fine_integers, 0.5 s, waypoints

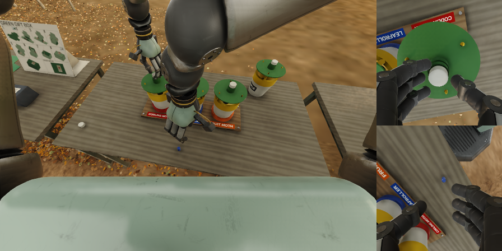R 324 11 252, 0 0 -100, -76 65 0, 36, tips 0 -27 145, 23 26 147, 0 26 146, -23 26 147. L 625 157 244, -3 -1 -100, 50 86 -2, 36, tips 0 26 145, 23 -20 146, 0 -28 147, -23 -19 146. Base. Head 0 60. Camera 122 1 626, 50 0 -87, 0 -100 0
32444,1107,25210,-13226,28495,58,3554,0,-2728,14481,2303,2608,14668,0,2596,14626,-2303,2600,14654,62494,15651,24446,-8113,-30105,222,3600,0,2593,14536,2303,-1984,14567,0,-2778,14749,-2303,-1907,14563,0,0,0,-10,10484

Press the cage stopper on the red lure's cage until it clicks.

32400,1094,25223,-13227,28500,72,3524,0,-2716,14479,2303,2674,14683,0,2584,14632,-2303,2608,14595,62384,15588,25780,-8152,-30321,56,2481,0,1939,14538,2303,-1720,14663,0,-2112,14668,-2303,-1651,14655,-5,7,0,-15,10482
